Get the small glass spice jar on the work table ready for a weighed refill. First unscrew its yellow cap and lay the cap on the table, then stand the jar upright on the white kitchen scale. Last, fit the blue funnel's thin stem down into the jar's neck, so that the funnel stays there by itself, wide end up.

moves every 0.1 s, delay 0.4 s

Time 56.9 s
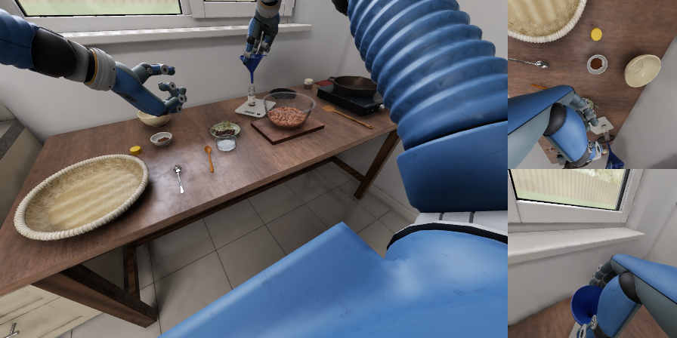C542 R500544505466593513536500593102t527509698i541638700m511636699r482569590e549488359 L431549418543494590483401502040t526458698i542392699m512392699r482436606e384469259

R500502496502500502500
R501507495504500504500
R501512494
R501513495
R499515496t500512500
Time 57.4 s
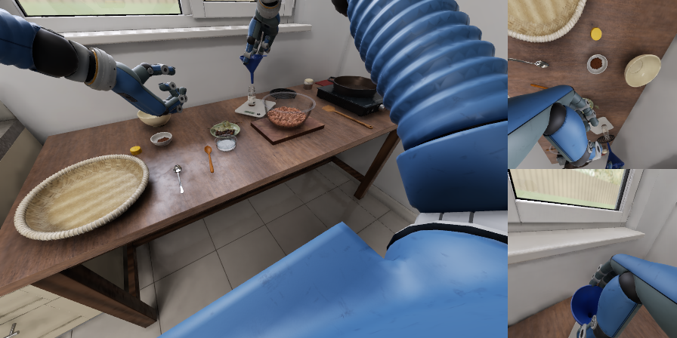C542 R500545506466593513536500593102t527509698i541638700m511636699r482569590e549488360 L431549418543495590483401502040t526458698i542392699m512392699r482436606e384469259

R499517498
R500519498
R500520497
R500518497
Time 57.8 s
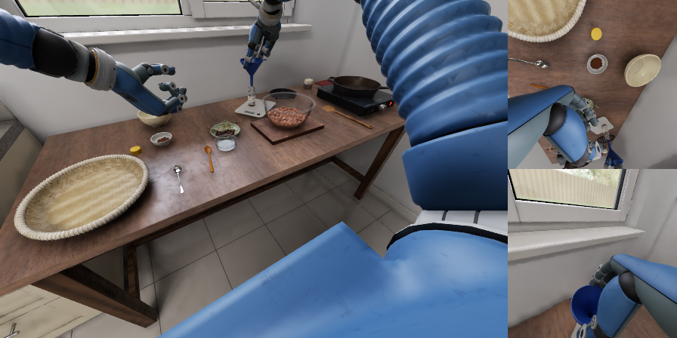C542 R500549505462591516535498593102t527509698i541638700m511636699r482569590e553483357 L431548418544494590483401502040t526458698i542392699m512392699r482436606e384469260

R500516497
R500512497
R500509497
hold
